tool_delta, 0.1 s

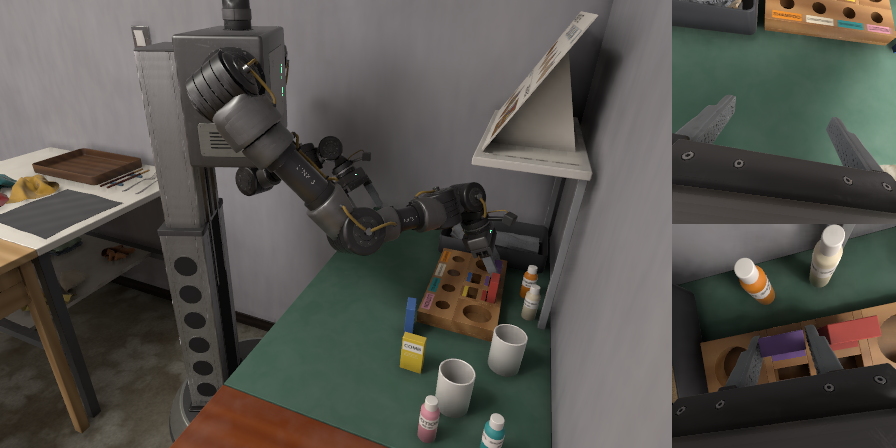R 411 599 928, 46 87 -19, -39 0 -92, 50. L 103 545 1168, 55 75 -36, -54 0 -84, 110. Base. Camera 668, 1 45 89, 100 -1 0

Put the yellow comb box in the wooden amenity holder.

R500500491500500500500 L500500500
